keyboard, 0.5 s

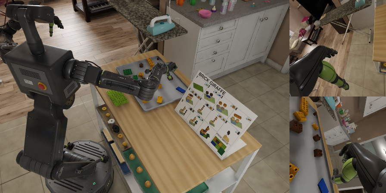R 191 967 1253, 51 85 17, 22 -31 92, 28, tips 16 17 107, 16 76 108, 6 44 74, -10 40 66, -22 39 59. L -599 735 1427, 0 100 0, -36 0 -93, 96, tips 15 12 123, 21 -106 124, 4 -106 125, -13 -107 122, -28 -104 102. Base. Camera 1070, 0 69 73, 100 0 0

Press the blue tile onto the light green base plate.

R> d50 f35 s63 k2 e25 j29
